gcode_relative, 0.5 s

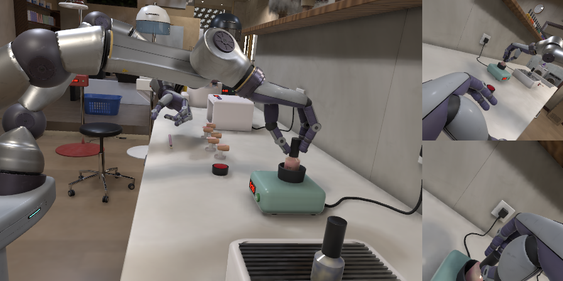R 763 55 136, 32 3 -95, 93 20 32, 14, tips 17 35 136, 24 65 137, 5 64 138, -13 61 134. L 403 337 103, -14 -88 -45, -99 16 0, 60, tips 16 -13 137, 26 -90 138, 6 -90 137, -11 -31 88. Camera 679 -611 303, -13 96 -26, 98 16 8

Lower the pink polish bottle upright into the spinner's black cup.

T1 G91 G1 X0.0 Y0.2 Z-7.4 A0.0 B0.0 C0.0 S0.2
T2 G91 G1 X0.0 Y0.0 Z0.0 A0.0 B0.0 C0.0 S60.6
